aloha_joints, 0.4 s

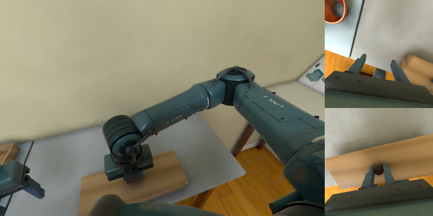R joints 82 18 -96 120 -103 86 -77, 306 -4 72, 3 2 -100, 1 -100 -2, 25. L joints 90 73 -97 134 -95 85 -109, 321 266 104, 0 0 -100, 17 -98 0, 70. Torso joints 388. Base. Camera 109 -27 504, 71 -24 -66, -32 -95 0
[1.575, 1.269, -1.701, 2.338, -1.654, 1.480, -1.894, 0.64, 1.431, 0.307, -1.669, 2.098, -1.795, 1.509, -1.342, 0.23, 0.388, 0.000, 0.000, 0.000]

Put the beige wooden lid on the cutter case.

[1.575, 1.269, -1.701, 2.338, -1.654, 1.480, -1.894, 0.64, 1.415, 0.306, -1.687, 2.089, -1.819, 1.496, -1.340, 0.01, 0.388, 0.000, 0.000, 0.000]
